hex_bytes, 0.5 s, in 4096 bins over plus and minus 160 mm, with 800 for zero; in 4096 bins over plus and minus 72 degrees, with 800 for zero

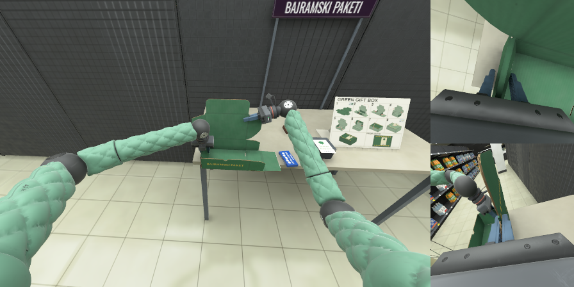R 160 427 738, -96 29 3, 5 5 100, 3. L -61 599 682, 3 94 35, 100 -2 -4, 31. Base. Camera 643, 0 63 78, 100 0 0

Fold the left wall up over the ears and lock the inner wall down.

800800800800800800FFF8197F48508997F984B9AC800800800
